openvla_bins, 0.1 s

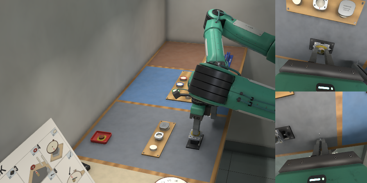R 322 101 1497, 4 89 45, 34 -43 83, 6. L 228 149 1377, -5 91 42, 33 -38 86, 24. Base. Camera 820, -4 -89 -45

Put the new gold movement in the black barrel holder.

128 128 128 128 128 128 0 127 128 129 129 129 125 34 128 128 128
